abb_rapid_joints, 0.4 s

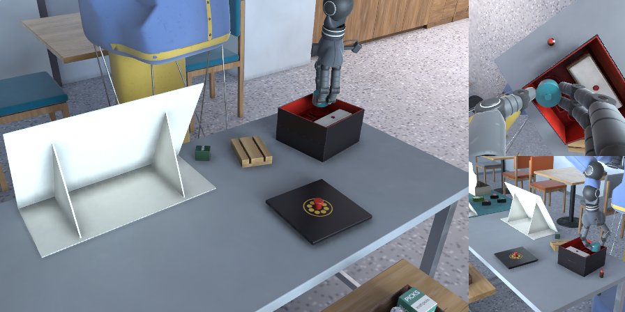R joints 112 17 -117 107 -58 22 -138, 665 51 128, -15 11 -98, 74 -65 -19, 39, tips 0 -31 176, 15 30 177, -15 31 177. Torso joints 634. Camera 1361 -988 653, -61 60 -52, 70 71 0
MoveAbsJ [111.8,17.3,-116.8,107.4,-58.3,22.3,-138.2], vmax, fine, tool0;
g_MoveTo 39.2;
Set_thumb [0.0,-31.1,176.0];
Set_index [15.2,30.0,177.4];
Set_middle [-15.2,31.4,177.4];
Set_torso [633.9];

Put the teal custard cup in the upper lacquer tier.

MoveAbsJ [110.4,17.1,-117.4,107.0,-57.7,21.1,-138.8], vmax, fine, tool0;
g_MoveTo 24.8;
Set_thumb [0.0,-13.1,170.8];
Set_index [15.2,17.0,174.2];
Set_middle [-15.2,16.0,173.5];
